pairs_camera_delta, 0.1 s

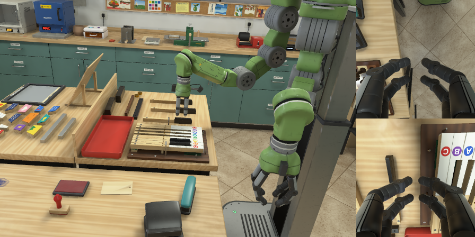R 15 -29 1373, -6 90 43, -2 43 -90, 9, tips 19 -13 145, 18 13 145, -18 13 146, -18 -12 146. L 240 203 755, -5 89 45, 99 10 -8, 18, tips 19 17 147, 18 -17 146, -18 -17 146, -18 17 146. Base. Camera 677, 6 -89 -45

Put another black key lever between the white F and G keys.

R: position x=+9 y=-31 z=+64 rotation rx=+0.5 ry=+0.6 rz=+0.0 grip=+5 thumb thumb_x=+0 thumb_y=-3 thumb_z=+1 index index_x=+0 index_y=+2 index_z=+1 middle middle_x=+0 middle_y=+2 middle_z=+1 ring ring_x=+0 ring_y=-3 ring_z=+1 | L: position x=+0 y=+0 z=+0 rotation rx=-0.1 ry=+0.0 rz=+0.0 thumb thumb_x=+0 thumb_y=+0 thumb_z=+0 index index_x=+0 index_y=-1 index_z=+0 middle middle_x=+0 middle_y=+0 middle_z=+0 ring ring_x=+0 ring_y=+1 ring_z=+0 | base forward=+0 left=+0 turn_left=+0.0
